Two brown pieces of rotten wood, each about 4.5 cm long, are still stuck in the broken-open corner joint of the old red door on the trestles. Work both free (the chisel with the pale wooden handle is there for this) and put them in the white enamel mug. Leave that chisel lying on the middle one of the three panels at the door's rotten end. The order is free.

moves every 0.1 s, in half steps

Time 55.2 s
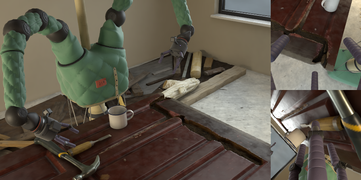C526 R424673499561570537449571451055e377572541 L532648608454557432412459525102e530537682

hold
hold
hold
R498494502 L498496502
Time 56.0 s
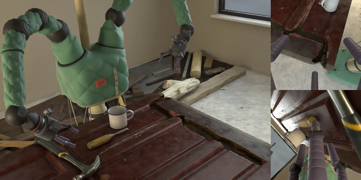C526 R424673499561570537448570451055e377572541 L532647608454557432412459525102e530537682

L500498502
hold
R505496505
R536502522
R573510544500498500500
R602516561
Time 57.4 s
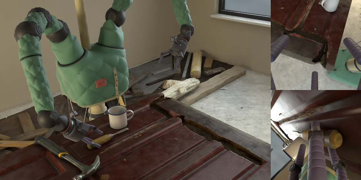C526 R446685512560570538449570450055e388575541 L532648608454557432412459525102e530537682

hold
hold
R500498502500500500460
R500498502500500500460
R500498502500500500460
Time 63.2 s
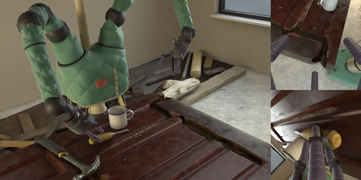C526 R449678510548581532446557437036e391566544 L532651609452556432413458528102e532540682

R536436498467478528500 L502526510496506503500
R539436501467478528500 L501526508496506503500
R540436505465478529500 L501526508496506503500
R542438509465478529500 L503526508496508503500
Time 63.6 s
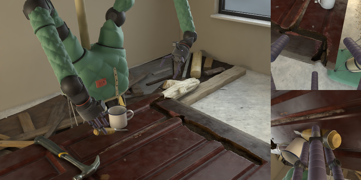C526 R455669511531593520447534422036e398554550 L533655610449554433415458531102e535544681

R545438512465478529500 L501526508496508503500
R546438516467478528500 L503526508496506503500
R548436516466478526500 L501526508496506503500
R546434518468476524500 L501526508496506503500
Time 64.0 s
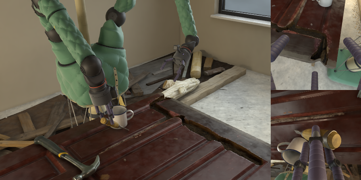C526 R462660513514599505454511412036e405544557 L533660611445551434417457535102e539550680

R545420514469474518500 L501526508496506503500
R540398509472470511500 L501524508496506503500
R538380505474468505500 L501524508496506503500
R537370503478466500500 L501524508496506503500
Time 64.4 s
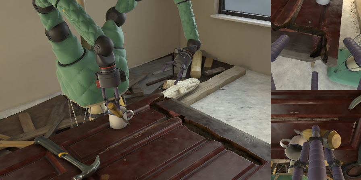C526 R469644514508599490469493405036e408536565 L534664612442549435419456539102e542555680

R540380519480464500500 L501526506496506503500
R548402540480464500500 L501526506496508503500
R557428569480466500500 L501526506
R566454594481466497500 L501526508496506503500
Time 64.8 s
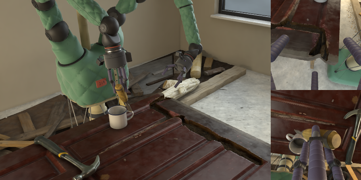C526 R477630521511598481488482402036e407527574 L534669613439547436421456543102e544561679

R571470613481466497500 L501522508498506502500
R573482623481466497500 L499518506498506502500
R575484625481466497500 L501512504
R574486627481466497500
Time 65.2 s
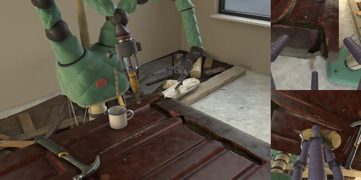C526 R489627540516595473505472404036e409523583 L535672614436545438423455546102e546565678

R572488629483466497500 L498500500
R570490630483466497500
R568496630483466497500
R568504628481466497500
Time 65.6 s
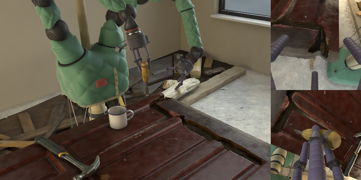C526 R500626560523592467522462410036e413521592 L535672614436546438423455546102e546565678

R566520626481466497500
R565536622479466498500
R563548621479464498500
R562556619481464497500
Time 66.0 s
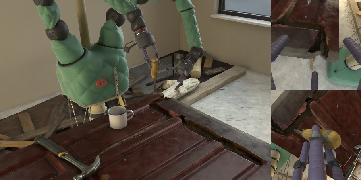C526 R511632579530587462538452421036e422524600 L535672614436546438423455546102e546565678

R560560619481462497500
R558562620481462497500
R553558610481466497500
R541548592485472497500
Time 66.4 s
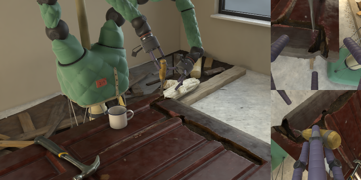C526 R520642597539583459552444435036e432530610 L535672614436546438423455546102e546565678

R528534566489480498500
hold
R505506515
hold
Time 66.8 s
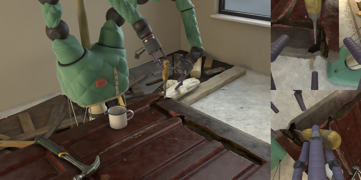C526 R523645604542581459555442441036e436534615 L535672614436546438423455546102e546565678

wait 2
R496496501
hold
R494496499
R493496497 L496496499
hold
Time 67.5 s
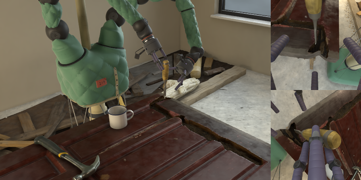C526 R523646604542581459556442441036e436534615 L535672614436546438423455546102e546565678

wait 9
R496496501
hold
hold
hold
hold
hold
hold
hold
hold
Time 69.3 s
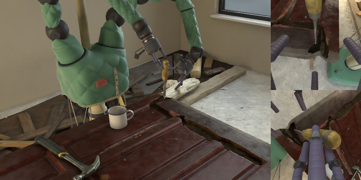C526 R523646603542581459555442441036e436534614 L535672614436546438423455546102e546565678

hold
hold
hold
hold
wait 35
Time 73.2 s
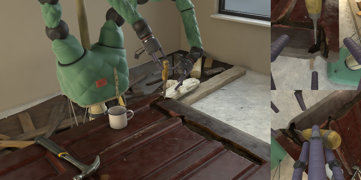C526 R523646603542581459555442441036e436534614 L535672614436546438423455546102e546565678

hold
hold
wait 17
R496504501505500503500
R496514501509500504500
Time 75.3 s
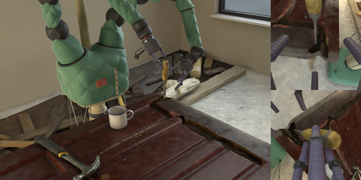C526 R523646603542581460556442440036e436534614 L535672614436546438423455546102e546565678

R498524498511500506500
R501530496509500506500
R503530491509500506500
R506528487512500508500
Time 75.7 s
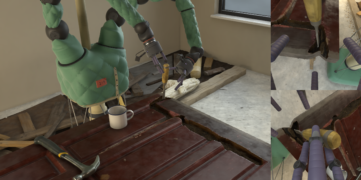C526 R523650603538585464558448437036e439536612 L535672614436546438423455546102e546565678

R514524475519500515500
R524520463526500522500
R529516458533500525500
R529516458533500525500
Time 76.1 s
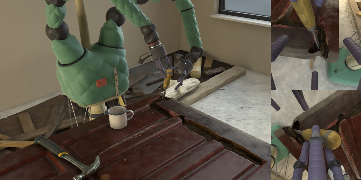C526 R526654598529592475562462432036e446537606 L535672614436546438423455546102e546565678

R526516463533500523500
R522516465530500521500
R523516469528500521500
R521518472528500519500
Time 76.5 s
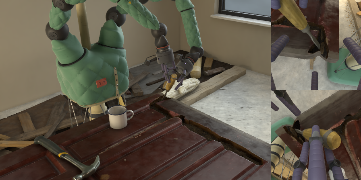C526 R530657593516598492566483426036e453541597 L535672614437546438423455546102e546565678

R516516477521498513500
hold
R503506493 L498498498
hold
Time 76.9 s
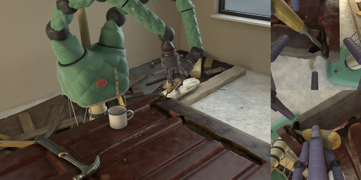C526 R533660590510599501567494426036e457545593 L535673613436546438423455546102e546565678

hold
hold
hold
hold
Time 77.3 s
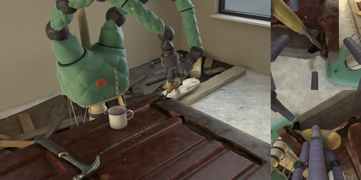C526 R533660590511599501567494426036e457545593 L535672614436546438423455546102e546565678

hold
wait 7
R494494503498500498500
R486484513486500490500
R474472523474500482500
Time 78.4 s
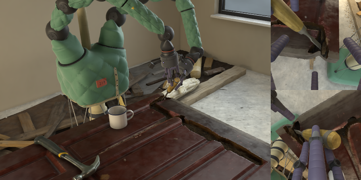C526 R533659590512599499567492426036e456544594 L535672613436546438423455546102e546565678

R463464533465500474500
R454464539462500470500
R446470538462500470500
R439476533464500470500
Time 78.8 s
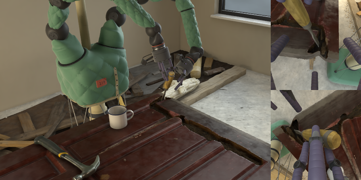C526 R526655595526594479564467430036e447536602 L535672614436545438423455546102e546565678

R435482522469500473500
R437488511473498476500
R445494498
R457498485493500493500
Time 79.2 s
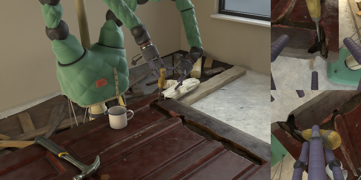C526 R517653598538586465558449437036e436535608 L535672614436545438423455546102e546565678

R479502473507502505500
R499506464517502513500
R513508461524500520500
R521510462528500521500
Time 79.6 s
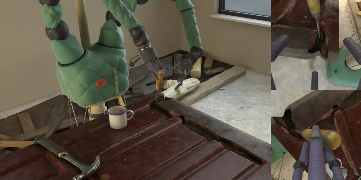C526 R515654593534589470560455434036e437534603 L535672614436546438423455546102e546565678

R524510463528500521500
R522510465528500521500
R522514465526502522500
R524518465526500520500
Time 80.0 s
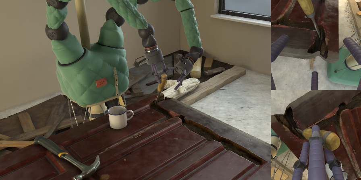C526 R518655588522597485565475428036e444534595 L534672614437546438423455546102e546565678

R521518470519500513500
hold
hold
hold
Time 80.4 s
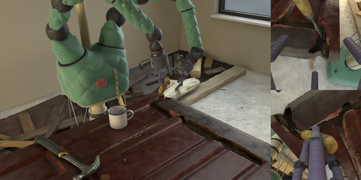C526 R522658584515599495566486426035e448538590 L535673613436546438423455546102e546565678

hold
R498496500
R502484500498500498500
R504460501493500495500
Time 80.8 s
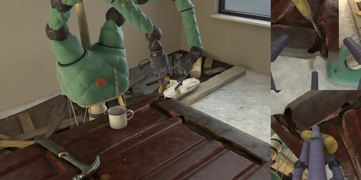C526 R521658585515599494566485427035e448537591 L535672614436546438423455546102e546565678

R502446502488506492500
R494446503489520494500
R485462505493534495500
R478474504495544497500
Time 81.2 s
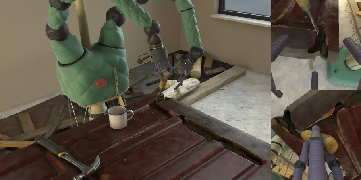C526 R522651585518598487560479423035e445533594 L535672614436546438423455546102e546565678

R474482503498548498500
R472488501500550500500
R471492499502550500500
R471494499502552500500
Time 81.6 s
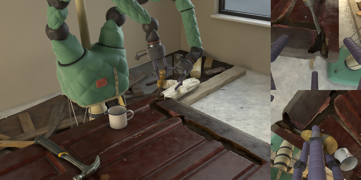C526 R518649585514597482537478410035e443532596 L535672614436546438423455546102e546565678

R470496501502552500500
R470496501502552500500
R470498503502550498500
R470498503502550500500
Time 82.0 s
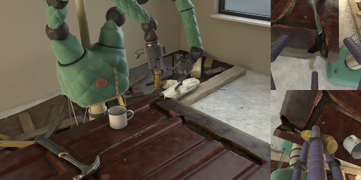C526 R514649585509597480510479403035e442531597 L535672614436546438423455546102e546565678

R469500506502550500500
R471498507502552500500
R469500510504552499500
R470500512504552497500e506496499
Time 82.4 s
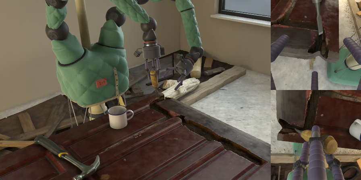C526 R509649586503598479482480404035e441531598 L535672614436546438423455546102e546565678

R470498514504550499500e504494499
R470498516502550500500
R473498517502550500500
R473500519502552500500
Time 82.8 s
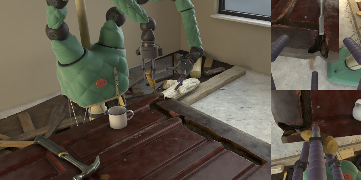C526 R505649588498598480456481412035e441530598 L535672614436546438423455546102e546565678

R475500519502548500500
R481498518502540498500
R486498513502528498500
hold
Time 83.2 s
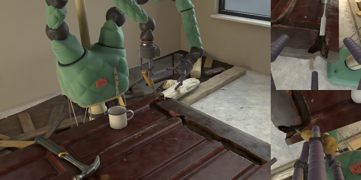C526 R502650591494598481437482425035e441530599 L535672614436546438423455546102e546565678

hold
hold
hold
R499508504504502501500
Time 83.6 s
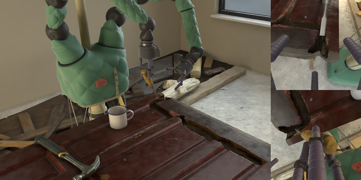C526 R502650591494598482435482426035e441530599 L535672614436546438423455546102e546565678

R501520508507502503500
R504530509
R506530509
R508520511502500500500
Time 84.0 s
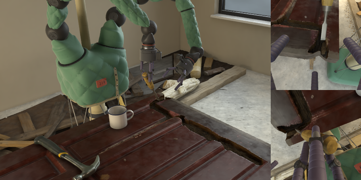C526 R503655592492599485434483427035e444533598 L535672614436546438423455546102e546565678

R510508512
R513498514
R513496514
R508496509
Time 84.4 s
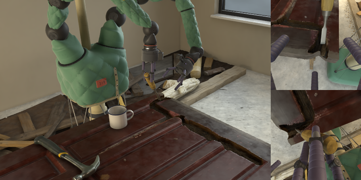C526 R505655595492599485434484426035e446534599 L535672614436546438423455546102e546565678

hold
R500496502
hold
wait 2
R495474497
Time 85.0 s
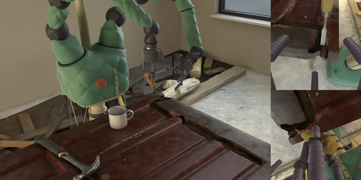C526 R506655595492599485434484426035e447535600 L535672614436546438423455546102e546565678

R492452489500502498500
R494430465502506498500
R495424436501512496500
R501440402503514495500
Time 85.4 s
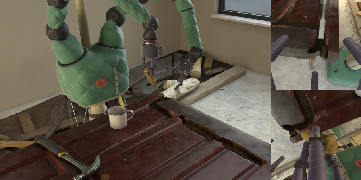C526 R505647591493599486432485428035e442531598 L535672614436546438423455546102e546565678

R505464379503514495500
R508484364502512498500
R509494360502510498500
R509498360500510498500
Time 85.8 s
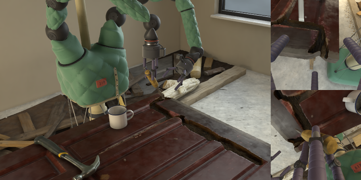C526 R507643571494599488427487433035e439532588 L535672613436546438423455546102e546565678

R509500358499510496500
R509500358499510496500
R509500358499510496500
R511500358500510498500
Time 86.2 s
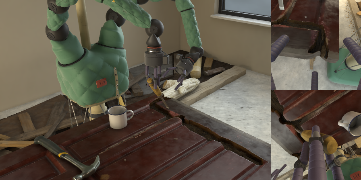C526 R509644549494599490423489437035e440539579 L535672614436546438423455546102e546565678

R511500358500510498500
R511502358501510496500
R509502360501510496500
R506506365501510496500
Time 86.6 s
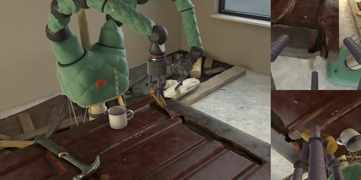C526 R512645526495599491420491441035e443549569 L535672614436546438423455546102e546565678

R503510369501510494500
R499522380503512491500
R495532393504512489500
R489542415505510485500
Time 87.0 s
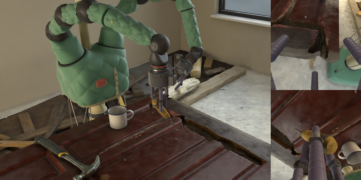C526 R513648506498600493416495446035e446563561 L535672614436546438423455546102e546565678

R482548434507506482500
R476552456508504478500
R470552471511502474500
R464552478515502469500
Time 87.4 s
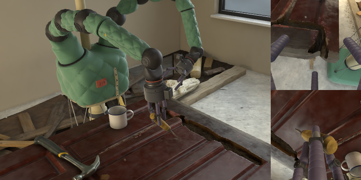C526 R510656497508600498415506449035e443570555 L535672614436546438423455546102e546565678

R458550479520502466500
R454552480524502463500
R455550478525502459500
R458554479527502459500
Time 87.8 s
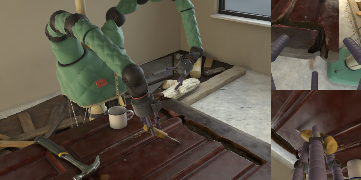C526 R504665494527596510417528452035e433573549 L535672614436546438423455546102e546565678

R460556483527504459500
R472542489519502470500
R483522495511502482500
hold
